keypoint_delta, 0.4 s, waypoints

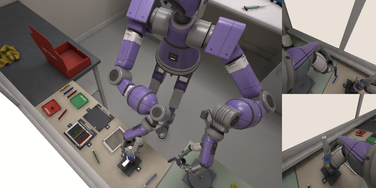R -14 772 202, -7 78 -63, -99 0 11, 20, tips 15 23 124, 15 72 125, 7 45 63, -11 44 55. L 180 659 145, -65 75 -7, -10 0 99, 20, tips 15 -29 125, 21 -64 125, 4 -65 125, -12 -60 122. Base. Camera 1737, 3 83 55, 100 -4 0

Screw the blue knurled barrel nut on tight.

R500499500513500499489500501t500491499i500505500m500500507r501496508 L500500500501500485498500515t501490498i500508498m500503499r500500500
